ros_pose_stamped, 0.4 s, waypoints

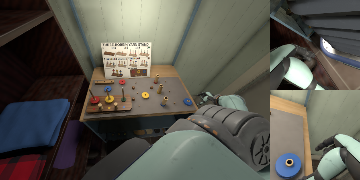R 108 -639 898, 33 19 -92, 50 -87 1, 49, tips 13 -3 104, 12 82 105, 5 36 62. L 38 246 467, -25 13 -96, -85 44 28, 81, tips 13 10 103, 18 -89 104, 3 -90 105. Base. Head -36 48. Camera 83 -47 1435, 50 -39 -77, -58 -81 3
right_pose: {position: {x: 0.1084, y: -0.6390, z: 0.8983}, orientation: {x: -0.948, y: -0.254, z: -0.188, w: 0.047}}
right_gripper: {position: 0.0490}
right_thumb: {thumb_x: 0.0130, thumb_y: -0.0026, thumb_z: 0.1041}
right_index: {index_x: 0.0123, index_y: 0.0818, index_z: 0.1052}
right_middle: {middle_x: 0.0054, middle_y: 0.0363, middle_z: 0.0621}
left_pose: {position: {x: 0.0384, y: 0.2463, z: 0.4667}, orientation: {x: 0.514, y: -0.846, z: -0.122, w: 0.074}}
left_gripper: {position: 0.0806}
left_thumb: {thumb_x: 0.0127, thumb_y: 0.0104, thumb_z: 0.1033}
left_index: {index_x: 0.0178, index_y: -0.0890, index_z: 0.1043}
left_middle: {middle_x: 0.0034, middle_y: -0.0895, middle_z: 0.1052}
base: {forward: 0.0000, left: 0.0000, turn_left: 0.000}
head: {pan: -0.621, tilt: 0.836}

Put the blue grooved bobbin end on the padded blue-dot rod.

right_pose: {position: {x: 0.1413, y: -0.6185, z: 0.8730}, orientation: {x: -0.947, y: -0.255, z: -0.188, w: 0.047}}
right_gripper: {position: 0.0499}
right_thumb: {thumb_x: 0.0129, thumb_y: -0.0027, thumb_z: 0.1041}
right_middle: {middle_x: 0.0055, middle_y: 0.0365, middle_z: 0.0618}
left_thumb: {thumb_x: 0.0127, thumb_y: 0.0103, thumb_z: 0.1033}
base: {forward: -0.0002, left: -0.0001, turn_left: 0.000}
